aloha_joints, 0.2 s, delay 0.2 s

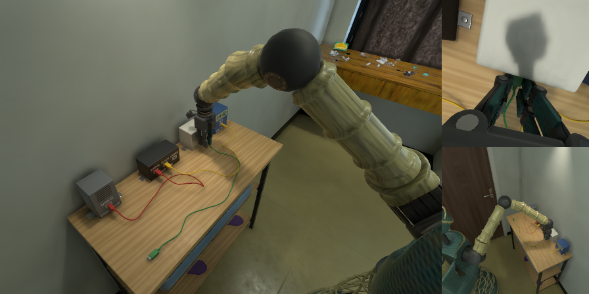R joints 132 13 -54 95 40 -52 -29, 579 -746 852, 0 -2 -100, -72 -69 1, 16. Torso joints 486. Base. Camera 669 58 1511, -15 -74 -65, -99 16 5
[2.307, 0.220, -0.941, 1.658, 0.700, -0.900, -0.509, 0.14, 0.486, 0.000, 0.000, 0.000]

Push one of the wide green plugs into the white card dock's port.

[2.289, 0.238, -0.939, 1.611, 0.694, -0.916, -0.493, 0.00, 0.486, 0.000, 0.000, 0.000]
